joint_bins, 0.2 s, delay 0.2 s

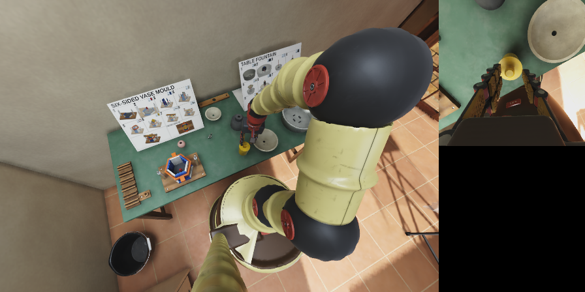R joints 11 -12 41 122 0 28 9, 364 -63 137, 1 0 -100, -35 -94 0, 40. Torso joints 255. Camera 33 175 904, 40 -11 -91, -26 -97 0

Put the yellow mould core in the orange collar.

128 134 134 126 128 119 128 77 128
